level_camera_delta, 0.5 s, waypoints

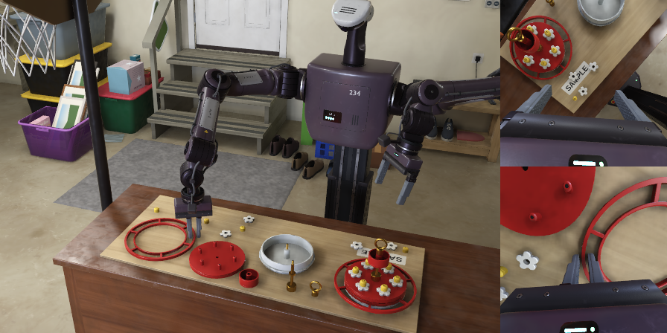R -162 933 1339, 0 100 0, -99 0 -17, 14. L 400 733 1274, -25 97 -7, -28 0 96, 110. Base. Camera 954, 0 46 89, 100 -1 0

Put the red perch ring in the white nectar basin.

R500494500499501500486 L500500500 B500500500
